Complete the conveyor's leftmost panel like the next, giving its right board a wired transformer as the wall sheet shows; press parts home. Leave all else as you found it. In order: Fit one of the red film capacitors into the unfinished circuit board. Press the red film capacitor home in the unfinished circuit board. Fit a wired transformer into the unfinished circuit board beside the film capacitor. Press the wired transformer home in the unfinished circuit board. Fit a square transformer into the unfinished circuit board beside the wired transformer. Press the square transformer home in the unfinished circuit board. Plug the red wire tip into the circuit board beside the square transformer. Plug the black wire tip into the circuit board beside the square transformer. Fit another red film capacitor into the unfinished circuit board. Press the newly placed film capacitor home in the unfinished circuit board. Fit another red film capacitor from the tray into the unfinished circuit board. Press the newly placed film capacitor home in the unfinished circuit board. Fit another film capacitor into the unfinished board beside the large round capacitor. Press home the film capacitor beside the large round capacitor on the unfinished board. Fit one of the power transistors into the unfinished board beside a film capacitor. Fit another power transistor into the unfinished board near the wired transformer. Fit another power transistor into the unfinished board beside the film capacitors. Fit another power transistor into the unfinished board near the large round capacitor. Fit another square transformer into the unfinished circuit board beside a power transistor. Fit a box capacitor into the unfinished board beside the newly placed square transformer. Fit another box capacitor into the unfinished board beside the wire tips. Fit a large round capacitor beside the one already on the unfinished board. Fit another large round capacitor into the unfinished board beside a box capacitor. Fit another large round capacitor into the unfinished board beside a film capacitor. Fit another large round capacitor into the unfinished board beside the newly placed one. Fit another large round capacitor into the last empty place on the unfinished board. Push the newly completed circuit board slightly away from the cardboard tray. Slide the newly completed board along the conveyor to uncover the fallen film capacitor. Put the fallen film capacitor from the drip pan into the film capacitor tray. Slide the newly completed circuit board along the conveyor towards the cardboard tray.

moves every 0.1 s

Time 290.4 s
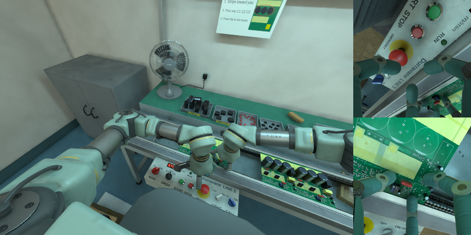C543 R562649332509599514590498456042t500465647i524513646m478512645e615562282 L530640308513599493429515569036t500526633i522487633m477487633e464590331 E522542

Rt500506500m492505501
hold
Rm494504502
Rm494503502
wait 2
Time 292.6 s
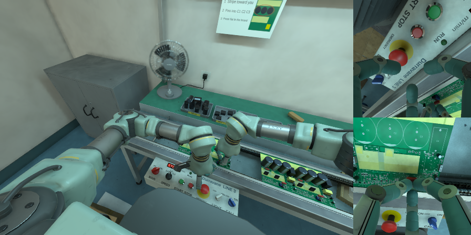C543 R560645332500600500569500428004t500492647i508505647m490506647e614564282 L530640308513599493429515569036t500526633i522487633m477487633e464590331 E522542

Rt500505500i495497500m505497500
Rm505497500
R502503499m505497499
R502505498t500506497i493495496m505497497
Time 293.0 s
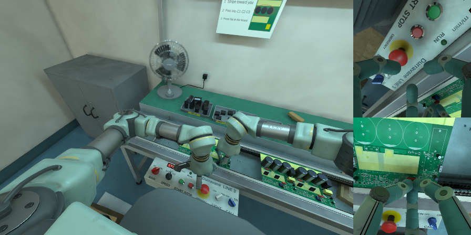C543 R560645332500600500569500428000t500493648i507505648m492505648e614564282 L530640308513599493429515569036t500526633i522487633m477487633e464590331 E522542

R501506498t500505497m505497497
R501506498
R501505499t500505497i493495496m505496497
R502505499t500512493i485490490m514492491
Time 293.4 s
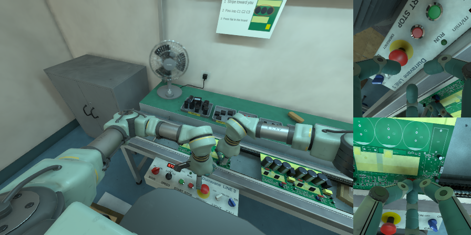C543 R560647332500600500569500428000t500494647i506504648m493504647e614564282 L530640308513599493429515569036t500526633i522487633m477487633e464590331 E522542

Rt500527482i468481471m531482473
Rt500538468i458474448m542476451
Rt500539465i457474444m542475447
hold
Rt500537466
